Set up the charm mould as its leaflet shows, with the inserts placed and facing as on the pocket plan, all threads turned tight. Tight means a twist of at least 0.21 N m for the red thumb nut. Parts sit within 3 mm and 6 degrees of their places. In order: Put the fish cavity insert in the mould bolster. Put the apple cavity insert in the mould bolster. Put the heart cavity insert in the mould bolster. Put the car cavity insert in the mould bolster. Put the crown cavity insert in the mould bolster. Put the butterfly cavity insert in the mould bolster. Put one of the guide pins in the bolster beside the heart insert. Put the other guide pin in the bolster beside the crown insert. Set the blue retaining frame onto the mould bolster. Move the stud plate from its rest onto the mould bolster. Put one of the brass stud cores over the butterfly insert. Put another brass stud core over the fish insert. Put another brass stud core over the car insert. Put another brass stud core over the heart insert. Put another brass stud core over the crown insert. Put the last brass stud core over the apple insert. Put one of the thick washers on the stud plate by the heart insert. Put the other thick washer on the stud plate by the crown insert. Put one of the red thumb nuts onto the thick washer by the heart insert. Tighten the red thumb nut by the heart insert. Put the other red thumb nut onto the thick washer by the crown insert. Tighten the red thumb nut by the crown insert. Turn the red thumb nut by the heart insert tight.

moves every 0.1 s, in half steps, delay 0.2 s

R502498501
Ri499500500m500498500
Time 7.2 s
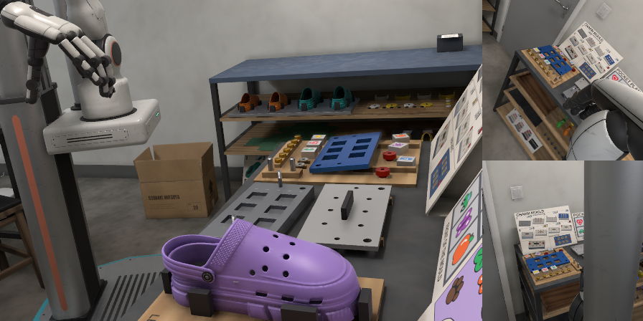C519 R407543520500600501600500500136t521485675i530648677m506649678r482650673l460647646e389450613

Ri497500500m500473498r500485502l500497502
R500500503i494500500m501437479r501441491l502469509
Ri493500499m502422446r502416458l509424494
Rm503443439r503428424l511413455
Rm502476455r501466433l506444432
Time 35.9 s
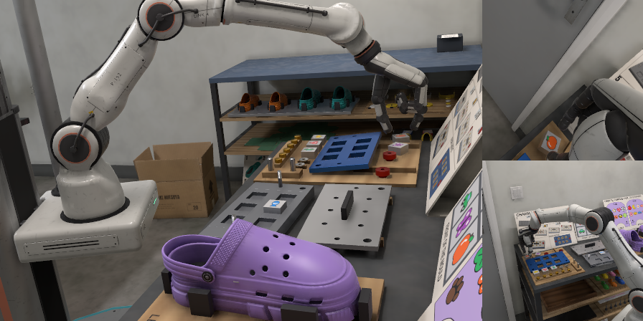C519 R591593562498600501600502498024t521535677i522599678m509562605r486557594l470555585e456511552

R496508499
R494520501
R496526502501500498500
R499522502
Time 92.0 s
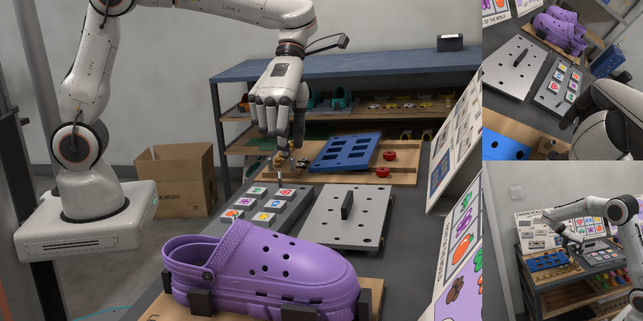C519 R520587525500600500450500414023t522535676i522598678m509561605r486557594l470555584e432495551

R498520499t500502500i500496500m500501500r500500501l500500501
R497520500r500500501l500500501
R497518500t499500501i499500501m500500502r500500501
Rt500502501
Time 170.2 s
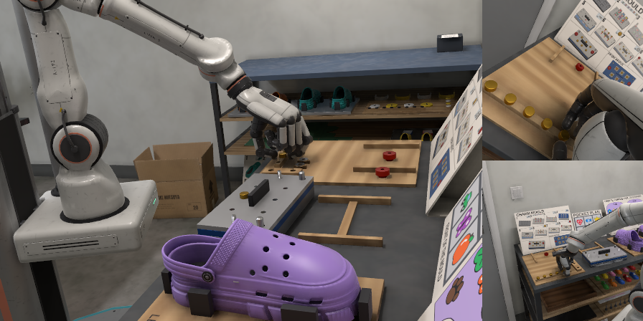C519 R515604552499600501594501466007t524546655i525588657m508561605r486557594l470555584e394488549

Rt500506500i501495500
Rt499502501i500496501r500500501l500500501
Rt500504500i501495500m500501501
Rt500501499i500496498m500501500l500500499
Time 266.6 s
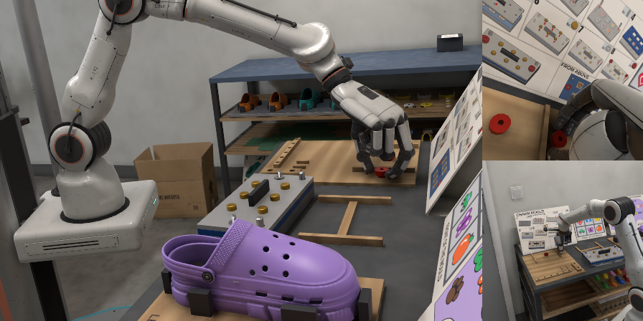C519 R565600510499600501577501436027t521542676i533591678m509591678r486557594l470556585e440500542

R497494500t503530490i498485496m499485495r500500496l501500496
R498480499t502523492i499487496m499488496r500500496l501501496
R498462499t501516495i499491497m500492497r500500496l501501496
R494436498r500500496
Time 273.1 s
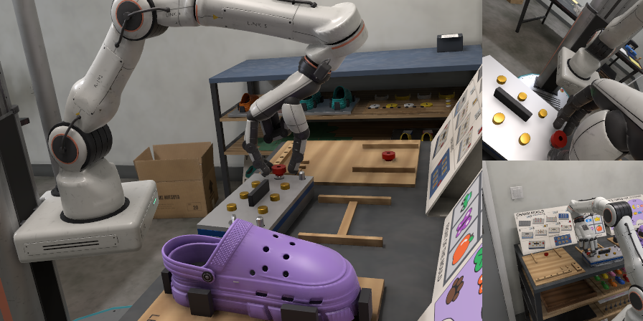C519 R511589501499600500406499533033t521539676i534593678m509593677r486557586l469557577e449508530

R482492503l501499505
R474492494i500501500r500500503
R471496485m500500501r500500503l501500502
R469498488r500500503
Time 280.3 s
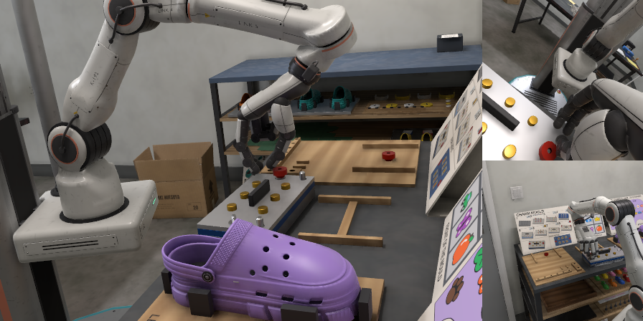C519 R506590505498600501406498534009t517564669i534594678m509594678r486557594l470555585e446505532

R528504481t502441509
Rt504438508
Rt507438508
Rt510438508
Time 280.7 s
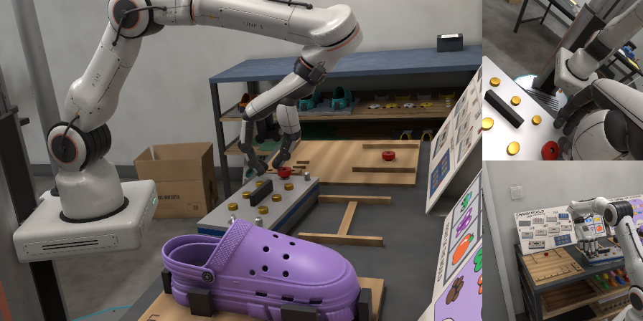C519 R509590503498600501406498533011t514562670i534594678m509594678r486557594l470555585e448507531

Rt513440507
Rt516441506
R514508483t517443505
Rt518444504
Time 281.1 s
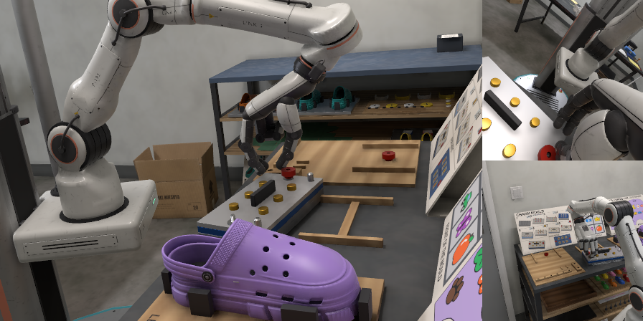C519 R509589504499600501405499533018t515555673i534594678m509594678r486557594l470555585e448507531

Rt519445504
Rt520446504
Rt521447503
Rt521447503
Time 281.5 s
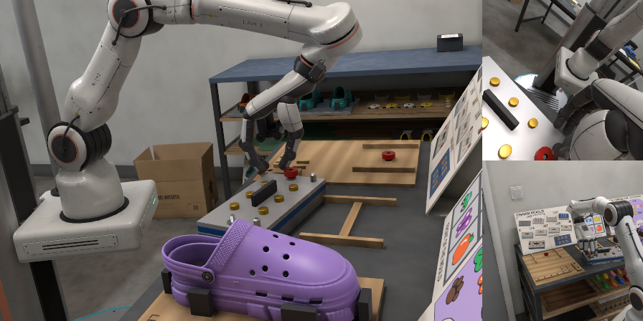C519 R509589504499600501405499532023t518550674i534594678m509594678r486557594l470555585e448507531

Rt522449502
Rt523450502
Rt523450501
R508510478t524450501
R505510481
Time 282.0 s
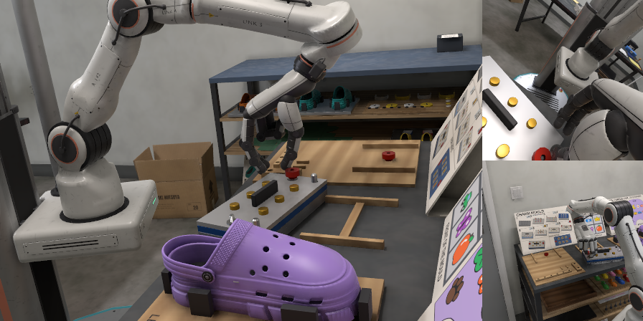C519 R510589504500600501405499532026t520546675i534594678m509594678r486557594l470555585e448506531

R503508484
R501508486
R498506486t521454501
R497506487t519456501
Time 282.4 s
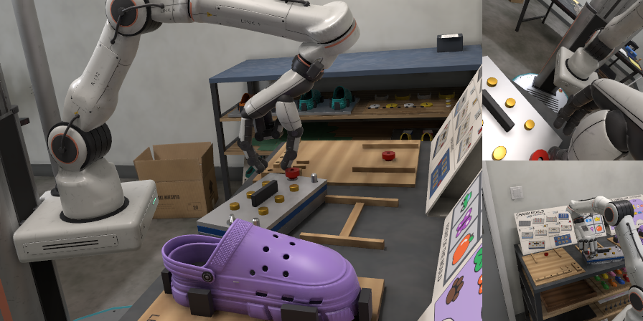C519 R508589506500600501405499532033t522540676i534594678m509594678r486557594l470555585e446505532

R499506489t518459500
Rt516462500
Rt514465499
Rt513467500
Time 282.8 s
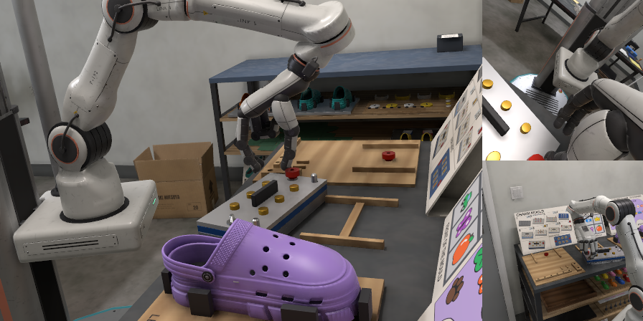C519 R507588507500600501405499532040t524533678i534594678m509594678r486557594l470555585e445504533

R507506482t512468500
R505504484t511470500
R506494487t510471500
R503482490t509473500
R503470490t508475501
R504470488t507480501
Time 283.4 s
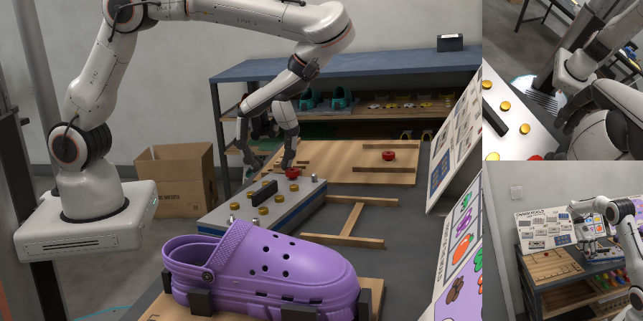C519 R507588507499600501405498532042t524531678i534594678m509594678r486557594l470555585e445504533

R501484493t500508500
R498494499t492526499
Rt491527498
Rt494518498
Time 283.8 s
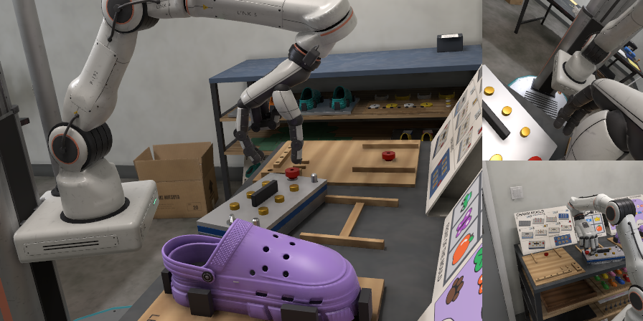C519 R507583505499600500405499533058t529515679i534594678m509594678r486557594l470555585e444504532

hold
Rt499500500i500503501m500503500
R505500504500494500500
R517500508500488500500t500498500i500502500
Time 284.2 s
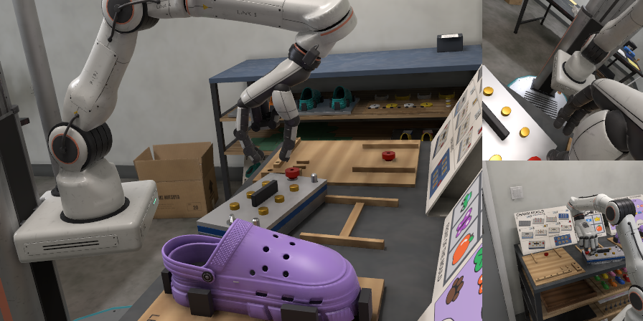C519 R507583505499600500406499533035t521538677i534594678m509594678r486557594l470555585e444504533

R532498515500478500500
R542498521500468500500
R556500527498458499500
R566502530498450499500
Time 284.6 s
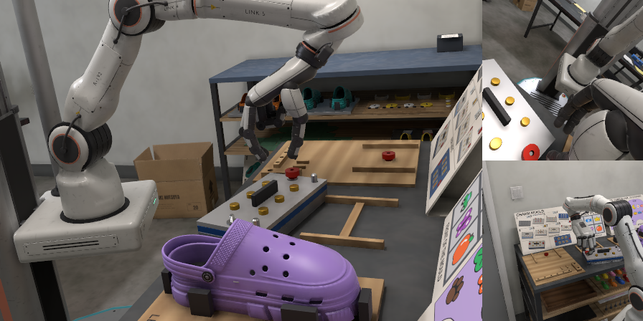C519 R514583508499600500402499517040t521536677i534597678m509597678r486557594l470555585e449507535

R573500533500446497500
R576500533500446497500
R578498534500444497500
R579498536498444499500
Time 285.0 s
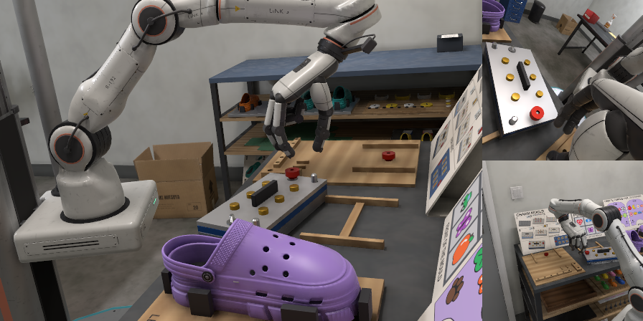C519 R527584514499600500401499483040t521536677i534597678m509597678r486557594l470555585e456512539

R579498536500442497500
R578498534500444497500
R580496534499444494500
R582498535499442494500
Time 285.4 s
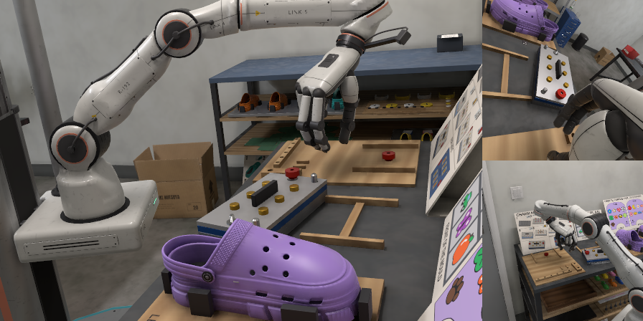C519 R544584521498600501417499444040t521536677i534597678m509597678r486557594l470555585e465521546

R580498534499444494500
R580496534499442494500
R576496533499444494500
R572498532501446496500
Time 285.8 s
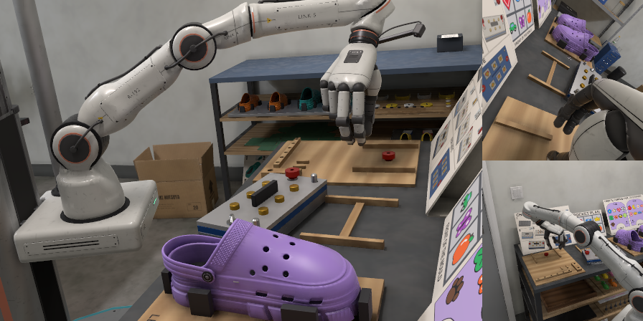C519 R561585528498600501447500415040t521536677i534597678m509597678r486557594l470555585e472529553

R558510524501458496500
R543524517501474493500
R525534507501488493500
R510536503
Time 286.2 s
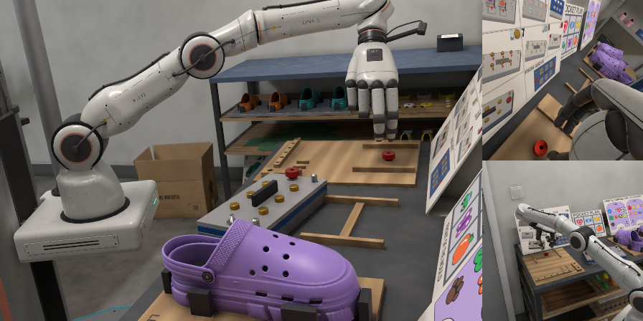C519 R574587534498600500480500402040t521536677i534597678m509597678r486557594l470555585e475535557

R503524500
hold
hold
hold
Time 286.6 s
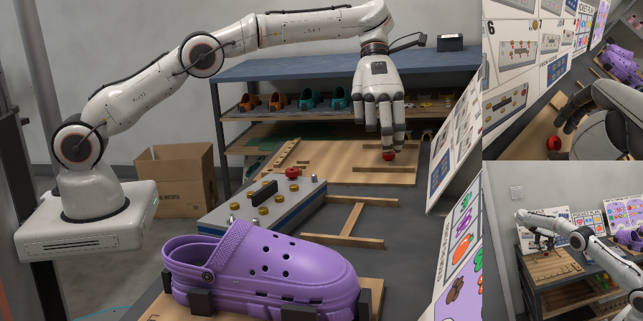C519 R577594535500600501483501401040t521536677i534597678m509597678r486557594l470555585e474535557

hold
hold
R494510498
R491524498499500502500
R493528499
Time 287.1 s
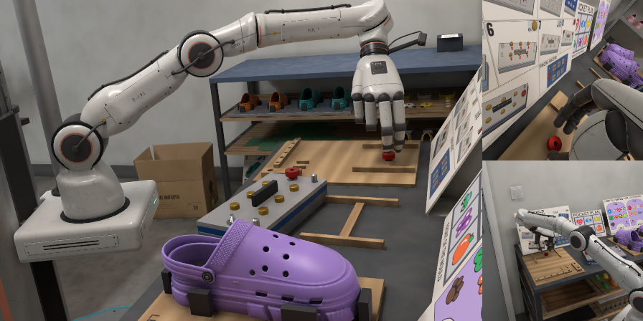C519 R577594535501600501483501402040t521536677i534597678m509597678r486557594l470555585e474534557

R497526500
R498514499
hold
hold
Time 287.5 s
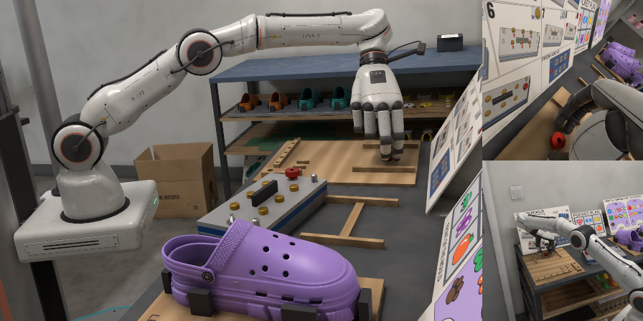C519 R576600535500600500483500402040t521536677i534597678m509597678r486557594l470555585e474533557

R497498500t500504500i500498500m500496500
Rt500509500i500492500m500491500
Rt500511500i500489500m500494500
Rt500505500i500495500m500494500
Rt500504500i500496500m500496500
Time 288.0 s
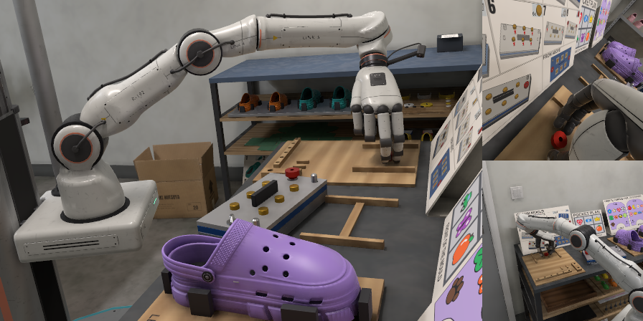C519 R576600535500600500483500402029t521541677i534592678m509591678r486557594l470555585e474533557

Rt501509497i499497498m500494497r500500498l500500498
Rt502520493i498491497m499490495r500500496l501500496
Rt502524491i498490496m499488494r500500496
R498496499t502519494i499492498m500490496r500500496l501501496
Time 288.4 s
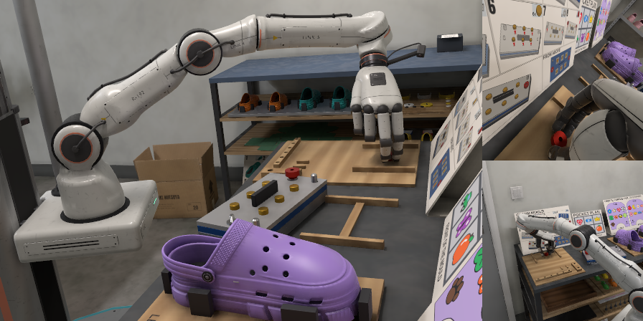C519 R576600535500600500483500402022t521545677i534587678m509589679r486557594l470555585e474533557

R498478499t501517495r500500496l501501496
R497456497t501517495m500489496r500500496
R493430492r500501496l500501497
R488418486500498500500t501518495r500501496l500501497
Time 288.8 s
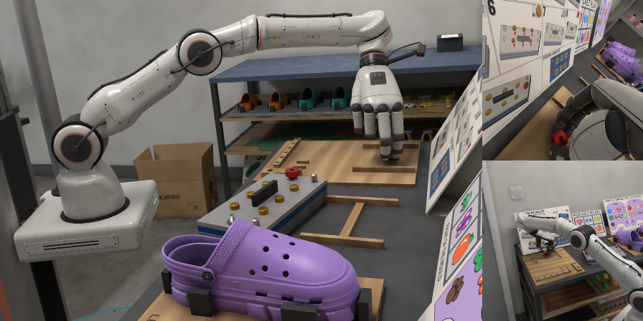C519 R576599535500600500483500402019t522547676i534587677m509589678r486557588l470556579e474533557

R478436477500494500500
R467466468500488500500t501519494i498492498r499501496l500501497
R460484463500486500500t501521493i498491497m499488495l500501497
R453484460500484500500t501520493r499501497
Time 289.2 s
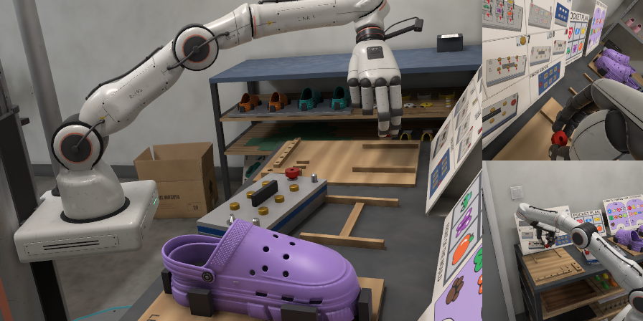C519 R574584532500600500485500401019t522547676i534586677m509588678r486558583l470558576e471528556

R445490450500482500500t501519494i499492497m499489495r500502498l500501498
R437496441500478500500m500489496
R429498435500476500500r500502499
R420496428500474500500r499502499
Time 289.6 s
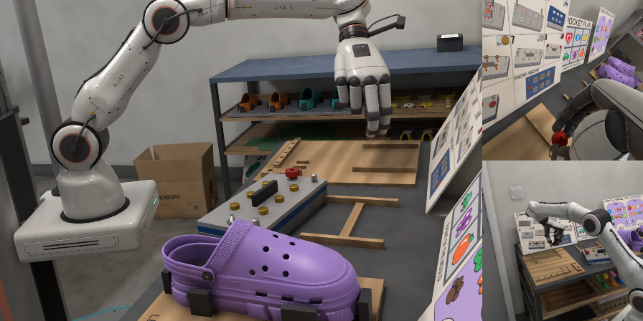C519 R564581523500600500497500400019t521547676i533586677m508588678r486559580l469559573e456511552

R415496424498474499500m499488495
R413496423498474499500
R415496424500474500500
R418496424500472500500
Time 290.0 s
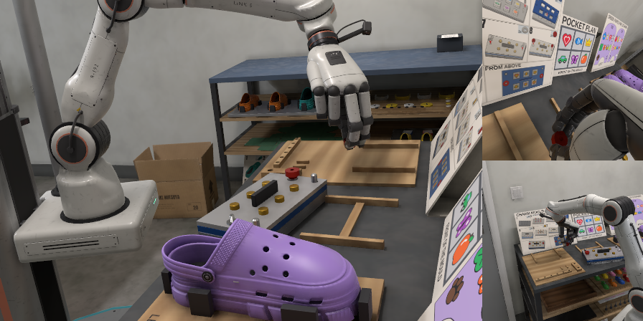C519 R545582506500600501520501402019t521547676i534586677m509589678r485561579l469559572e430494546

R416498422497472500500
R416498422497474500500
R415498421498474499500
R415496421498474499500
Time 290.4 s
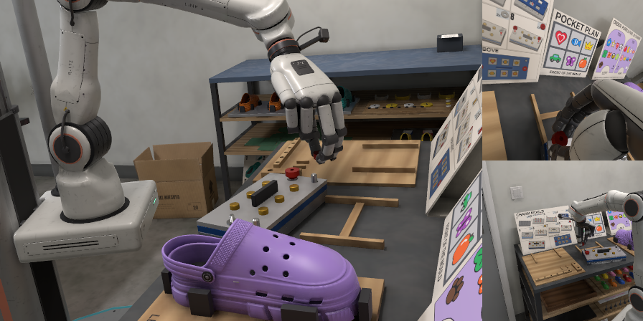C519 R530582492500600501538501408019t521547676i534586677m508588678r485561579l469559572e415490544

R415496424498474499500
R416498422499474502500
R422498427499476502500
R427498434497478500500
